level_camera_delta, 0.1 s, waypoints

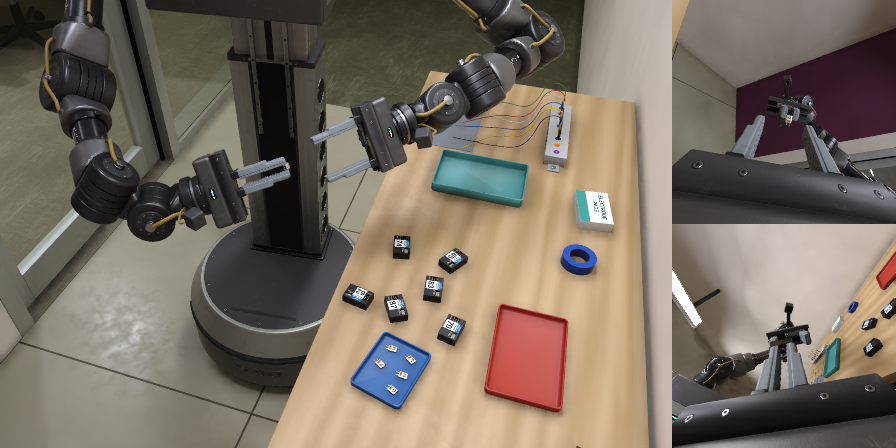R -91 589 746, 95 -24 20, 30 83 -46, 10. L -20 586 772, -89 14 -44, -35 -83 43, 53. Camera 803, -1 69 73, 100 1 0

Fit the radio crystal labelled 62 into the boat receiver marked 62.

R505505514469497510490 L522531485496499468500
